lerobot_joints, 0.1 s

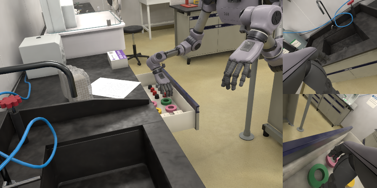R joints -3 24 92 61 -89 -90, 349 -317 649, 0 0 -100, 0 100 0, 85, tips 15 -3 125, 25 97 126, 5 96 125, -15 97 122, -38 96 107. L joints 42 28 99 29 -103 4, 593 424 1049, 0 0 -100, -100 0 0, 96, tips 15 12 123, 26 -105 124, 5 -106 125, -16 -106 122, -40 -102 103. Torso joints 408. Base. Camera 1301 954 1437, -46 -77 -44, -83 55 -9
{"right_j1.pos": -2.6, "right_j2.pos": 23.9, "right_j3.pos": 91.7, "right_j4.pos": 60.7, "right_j5.pos": -88.9, "right_j6.pos": -89.9, "right_grip.pos": 88, "right_thumb_x.pos": 14.9, "right_thumb_y.pos": -3.3, "right_thumb_z.pos": 124.6, "right_index_x.pos": 25.1, "right_index_y.pos": 96.6, "right_index_z.pos": 125.6, "right_middle_x.pos": 5.0, "right_middle_y.pos": 96.5, "right_middle_z.pos": 125.1, "right_ring_x.pos": -15.3, "right_ring_y.pos": 97.4, "right_ring_z.pos": 121.6, "right_little_x.pos": -38.3, "right_little_y.pos": 95.5, "right_little_z.pos": 106.5, "left_j1.pos": 41.5, "left_j2.pos": 28.3, "left_j3.pos": 99.1, "left_j4.pos": 29.0, "left_j5.pos": -102.5, "left_j6.pos": 4.4, "left_grip.pos": 100, "left_thumb_x.pos": 15.0, "left_thumb_y.pos": 12.0, "left_thumb_z.pos": 123.1, "left_index_x.pos": 25.9, "left_index_y.pos": -105.4, "left_index_z.pos": 124.4, "left_middle_x.pos": 5.0, "left_middle_y.pos": -106.2, "left_middle_z.pos": 125.3, "left_ring_x.pos": -16.1, "left_ring_y.pos": -106.3, "left_ring_z.pos": 121.7, "left_little_x.pos": -39.7, "left_little_y.pos": -102.0, "left_little_z.pos": 103.2, "t1.pos": 408.0, "forward.pos": 0.0, "left.pos": 0.0, "turn_left.pos": 0.0}

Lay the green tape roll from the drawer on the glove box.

{"right_j1.pos": -2.3, "right_j2.pos": 23.4, "right_j3.pos": 90.5, "right_j4.pos": 60.1, "right_j5.pos": -88.5, "right_j6.pos": -90.8, "right_grip.pos": 89, "right_thumb_x.pos": 15.0, "right_thumb_y.pos": -2.3, "right_thumb_z.pos": 124.8, "right_index_x.pos": 25.2, "right_index_y.pos": 96.2, "right_index_z.pos": 125.6, "right_middle_x.pos": 5.0, "right_middle_y.pos": 95.7, "right_middle_z.pos": 125.1, "right_ring_x.pos": -15.5, "right_ring_y.pos": 97.1, "right_ring_z.pos": 121.7, "right_little_x.pos": -38.5, "right_little_y.pos": 95.5, "right_little_z.pos": 106.8, "left_j1.pos": 41.6, "left_j2.pos": 28.3, "left_j3.pos": 99.1, "left_j4.pos": 29.0, "left_j5.pos": -102.5, "left_j6.pos": 4.4, "left_grip.pos": 100, "left_thumb_x.pos": 15.0, "left_thumb_y.pos": 12.0, "left_thumb_z.pos": 123.1, "left_index_x.pos": 25.9, "left_index_y.pos": -105.4, "left_index_z.pos": 124.4, "left_middle_x.pos": 5.0, "left_middle_y.pos": -106.2, "left_middle_z.pos": 125.3, "left_ring_x.pos": -16.1, "left_ring_y.pos": -106.3, "left_ring_z.pos": 121.7, "left_little_x.pos": -39.7, "left_little_y.pos": -102.0, "left_little_z.pos": 103.2, "t1.pos": 407.9, "forward.pos": -0.1, "left.pos": -0.2, "turn_left.pos": 0.0}
